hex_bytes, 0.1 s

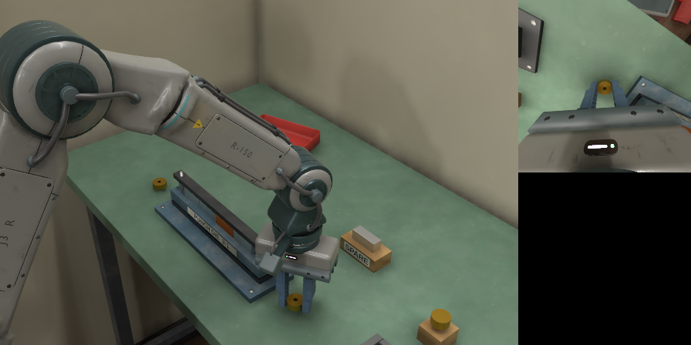R 41 704 678, -1 100 -1, -93 0 36, 27. Camera 730, -1 57 82, 100 2 0

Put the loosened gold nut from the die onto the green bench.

8057F883C800800800CFF
